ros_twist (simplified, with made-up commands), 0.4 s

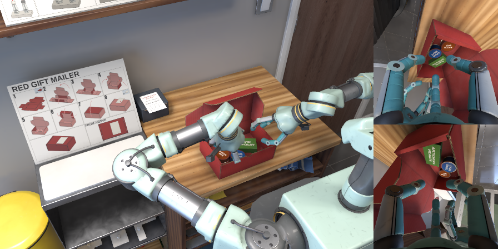R 439 -54 151, 49 45 -74, -66 75 2, 50, tips 0 -33 147, 28 16 146, -29 17 147. L 417 77 140, 27 -31 -91, 60 79 -9, 50, tips 0 33 146, 28 -17 146, -28 -17 147. Base. Camera -223 510 981, 66 -28 -69, -40 -92 -1

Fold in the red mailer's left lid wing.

right_twist: {linear: {x: -0.038, y: -0.013, z: -0.019}, angular: {x: -0.24, y: 0.45, z: -0.15}}
right_gripper: {position: 0.050}
right_thumb: {thumb_x: 0.000, thumb_y: 0.000, thumb_z: 0.000}
right_index: {index_x: 0.000, index_y: 0.000, index_z: 0.000}
right_middle: {middle_x: 0.000, middle_y: 0.000, middle_z: 0.000}
left_twist: {linear: {x: 0.056, y: 0.188, z: 0.047}, angular: {x: -0.24, y: -0.31, z: -0.49}}
left_gripper: {position: 0.050}
left_thumb: {thumb_x: 0.000, thumb_y: 0.000, thumb_z: 0.000}
left_index: {index_x: 0.000, index_y: 0.000, index_z: 0.000}
left_middle: {middle_x: 0.000, middle_y: 0.000, middle_z: 0.000}
cmd_vel: {linear: {x: 0.000, y: 0.000}, angular: {z: 0.000}}
